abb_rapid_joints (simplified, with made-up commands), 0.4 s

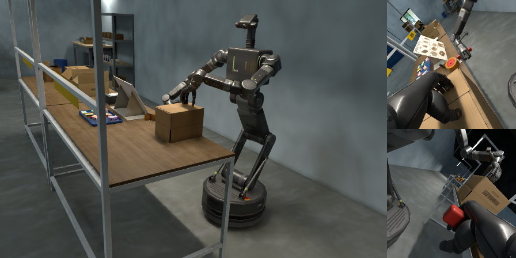R joints 11 53 -35 56 133 -78 -123, 316 -368 761, 8 44 -89, 13 88 45, 23, tips 15 5 125, 20 40 112, 5 44 109, -11 43 107, -25 50 110. L joints 63 11 -63 77 81 -72 -37, 467 -74 988, 1 0 -100, 4 100 0, 53, tips 15 -13 125, 21 -81 125, 4 -81 125, -12 -81 122, -28 -83 110. Torso joints 383. Base. Camera 1775 1423 1491, -63 -70 -32, -75 66 5
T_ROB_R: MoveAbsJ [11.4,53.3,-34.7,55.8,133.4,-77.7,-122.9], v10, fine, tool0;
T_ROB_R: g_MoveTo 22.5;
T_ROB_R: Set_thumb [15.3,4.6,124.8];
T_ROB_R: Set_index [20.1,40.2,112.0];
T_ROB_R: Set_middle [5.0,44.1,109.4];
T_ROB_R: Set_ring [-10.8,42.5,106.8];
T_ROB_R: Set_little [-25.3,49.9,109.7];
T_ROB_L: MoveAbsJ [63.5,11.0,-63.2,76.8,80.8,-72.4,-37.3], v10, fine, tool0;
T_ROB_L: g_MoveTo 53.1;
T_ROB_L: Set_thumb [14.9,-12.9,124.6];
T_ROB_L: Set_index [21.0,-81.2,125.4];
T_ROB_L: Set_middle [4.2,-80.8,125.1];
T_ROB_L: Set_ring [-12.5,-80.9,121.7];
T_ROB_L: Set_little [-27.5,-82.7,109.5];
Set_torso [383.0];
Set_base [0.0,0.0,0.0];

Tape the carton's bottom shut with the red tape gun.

T_ROB_R: MoveAbsJ [11.5,53.3,-34.7,55.6,133.4,-77.8,-122.9], v10, fine, tool0;
T_ROB_R: g_MoveTo 11.0;
T_ROB_R: Set_thumb [15.3,4.5,124.7];
T_ROB_R: Set_index [19.1,31.3,100.9];
T_ROB_R: Set_middle [5.5,30.1,91.6];
T_ROB_R: Set_ring [-8.6,28.2,89.7];
T_ROB_R: Set_little [-21.7,43.4,106.5];
T_ROB_L: MoveAbsJ [62.7,11.3,-63.4,76.4,80.6,-71.8,-38.1], v20, fine, tool0;
T_ROB_L: g_MoveTo 35.6;
T_ROB_L: Set_thumb [14.8,-18.7,124.7];
T_ROB_L: Set_index [21.0,-76.2,125.4];
T_ROB_L: Set_middle [4.5,-80.3,125.1];
T_ROB_L: Set_ring [-12.5,-80.7,121.7];
T_ROB_L: Set_little [-27.6,-82.7,109.5];
Set_base [-0.2,0.0,0.0];
